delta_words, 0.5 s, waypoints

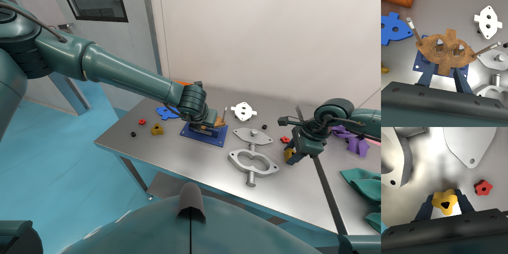R 377 417 268, 0 100 1, 36 -1 93, 52. L 45 337 363, 20 82 53, 93 0 -36, 46. Base. Head 0 45. Camera 437, 0 70 71, 100 0 0

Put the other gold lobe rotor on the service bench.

R up 1 ccw 1 close 10 L down 18 tipaway 0 B500500500
